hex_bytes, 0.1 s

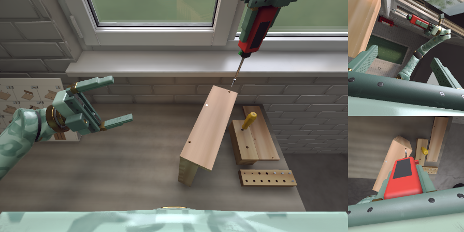R 198 211 395, 0 100 0, 96 0 28, 42. L -133 299 251, 96 -12 25, -16 -98 14, 110. Base. Head 0 55. Camera 704, 0 82 57, 100 0 0

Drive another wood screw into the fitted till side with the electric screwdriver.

800800800800800800B6E800800800800800800000800800800800800
